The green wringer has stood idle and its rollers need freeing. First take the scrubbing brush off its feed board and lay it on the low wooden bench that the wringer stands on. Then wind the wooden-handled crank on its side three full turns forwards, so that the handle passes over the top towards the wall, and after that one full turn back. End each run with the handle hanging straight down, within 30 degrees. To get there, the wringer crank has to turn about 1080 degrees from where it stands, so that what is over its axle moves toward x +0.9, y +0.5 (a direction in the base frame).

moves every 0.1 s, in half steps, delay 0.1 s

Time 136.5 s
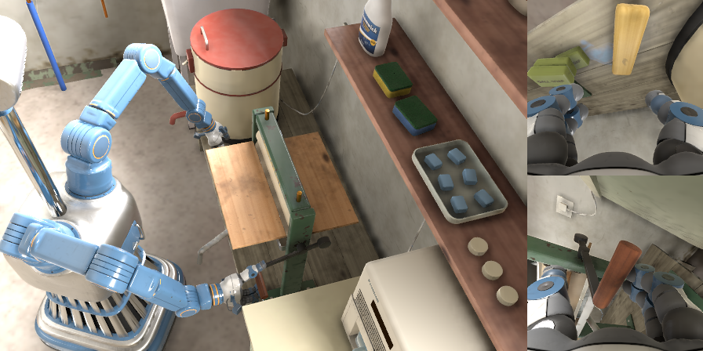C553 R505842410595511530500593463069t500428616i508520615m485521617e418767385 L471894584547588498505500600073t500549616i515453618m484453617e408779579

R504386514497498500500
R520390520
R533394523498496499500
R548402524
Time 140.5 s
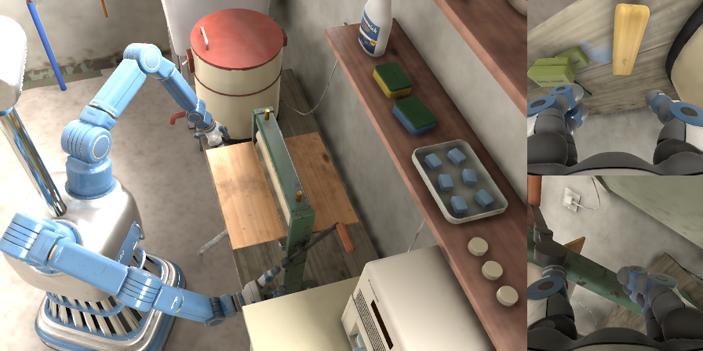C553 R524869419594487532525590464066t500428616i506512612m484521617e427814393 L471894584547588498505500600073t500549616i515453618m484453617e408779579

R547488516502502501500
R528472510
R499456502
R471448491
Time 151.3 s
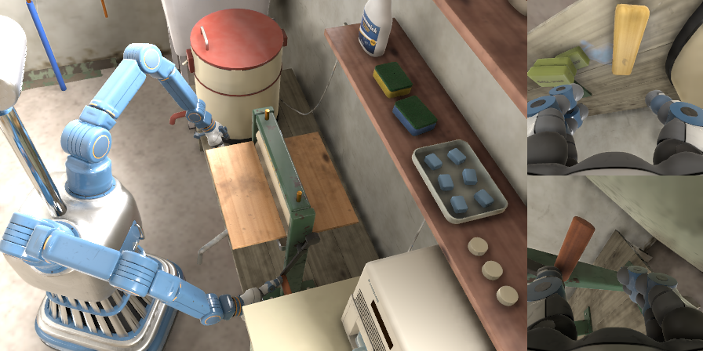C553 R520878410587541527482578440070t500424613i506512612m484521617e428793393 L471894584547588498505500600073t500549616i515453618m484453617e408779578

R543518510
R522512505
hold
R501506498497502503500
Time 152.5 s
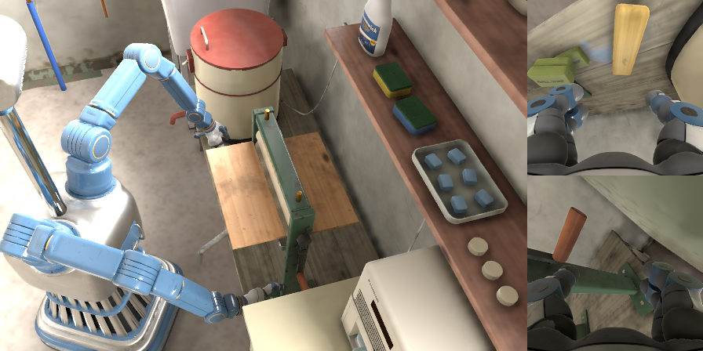C553 R518879410586544525479577440083t500443616i512549619m484549619e428791393 L471894584547588498505500600073t500549616i515453618m484453617e408779579

R429476482
R451484487i501505498m500508498
R475492492
Ri500503499
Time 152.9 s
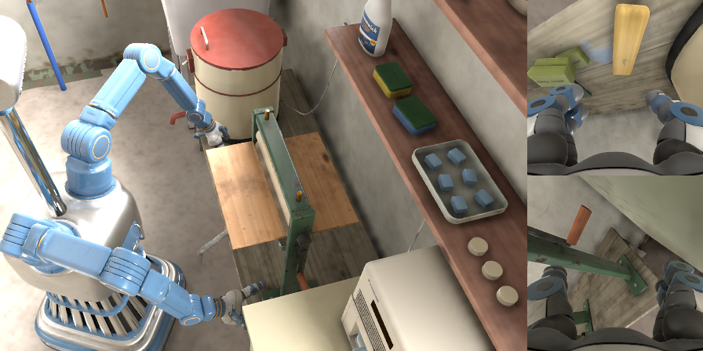C553 R502874406586544525478577440115t500428616i515568618m484568618e424780388 L471894584547588498505500600073t500549616i515453618m484453617e408779579

hold
R499498502
hold
hold
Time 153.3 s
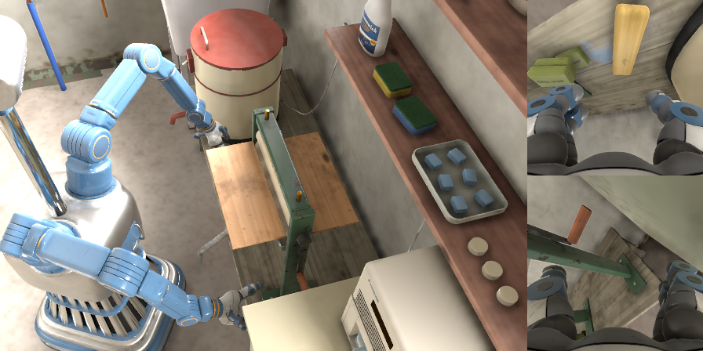C553 R501874406586544525479577440115t500428615i515571617m484571617e424780388 L471894584547588498505500600073t500549616i515453618m484453617e408779578

hold
hold
hold
hold
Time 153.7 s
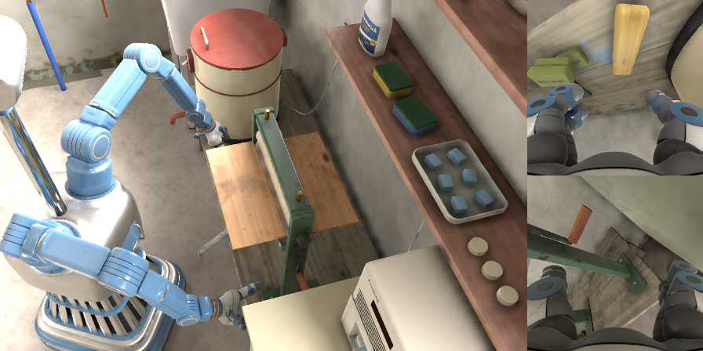C553 R501874406586544525479577440115t500428615i515571617m484571617e424779388 L471894584547588498505500600073t500549616i515453618m484453617e408779578

hold
hold
hold
hold
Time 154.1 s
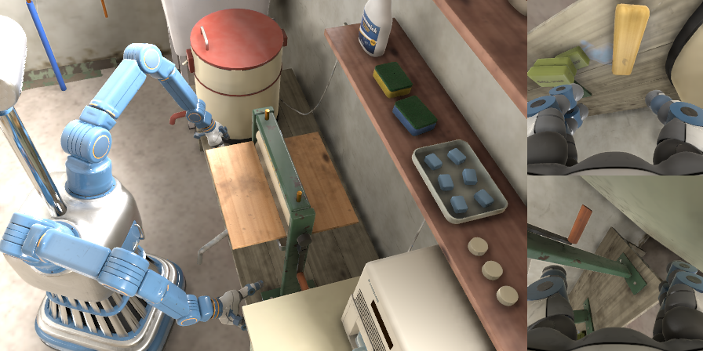C553 R501874406586544525479577440115t500428615i515571617m484571617e424779388 L471894584547588498505500600073t500549616i515453618m484453617e408779578

hold
hold
hold
hold
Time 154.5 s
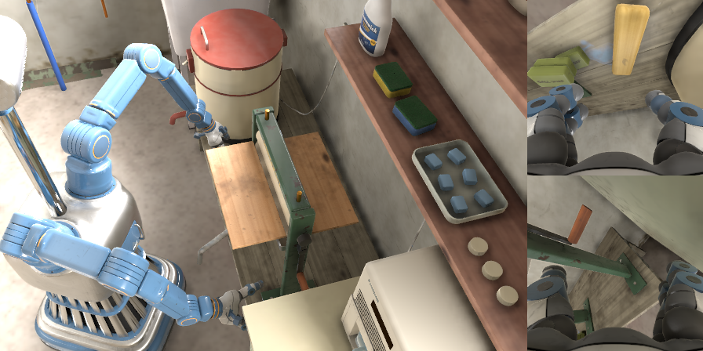C553 R501874406586544525479577440115t500428615i515571617m484571617e424780388 L471894584547588498505500600073t500549616i515453618m484453617e408779578

done
